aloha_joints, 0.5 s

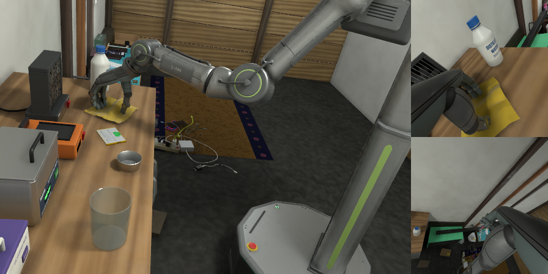R joints 132 14 21 15 -114 20, 673 -21 1756, 0 0 -100, 100 0 0, 114, tips 18 -13 147, 25 124 148, 5 125 149, -15 125 145, -33 123 122. L joints 21 25 73 17 -58 11, 707 458 818, 0 1 -100, -98 -18 0, 54, tips 18 -20 148, 25 -92 149, 5 -92 149, -15 -93 145, -32 -95 130. Torso joints 871. Camera -11 1275 1365, 36 -79 -50, -85 -49 17
[0.369, 0.433, 1.271, 0.303, -1.013, 0.190, 0.48, 0.018, -0.020, 0.148, 0.025, -0.092, 0.149, 0.005, -0.092, 0.149, -0.015, -0.093, 0.145, -0.032, -0.095, 0.130, 2.313, 0.244, 0.371, 0.263, -1.987, 0.351, 1.00, 0.018, -0.013, 0.147, 0.025, 0.124, 0.148, 0.005, 0.125, 0.149, -0.015, 0.125, 0.145, -0.033, 0.123, 0.122, 0.871]

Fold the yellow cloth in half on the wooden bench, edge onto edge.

[0.371, 0.431, 1.256, 0.303, -1.001, 0.187, 0.47, 0.018, -0.020, 0.148, 0.025, -0.091, 0.149, 0.005, -0.092, 0.149, -0.015, -0.093, 0.145, -0.032, -0.095, 0.130, 2.319, 0.243, 0.350, 0.262, -1.974, 0.348, 1.00, 0.018, -0.013, 0.147, 0.025, 0.124, 0.148, 0.005, 0.125, 0.149, -0.015, 0.125, 0.145, -0.033, 0.123, 0.122, 0.871]
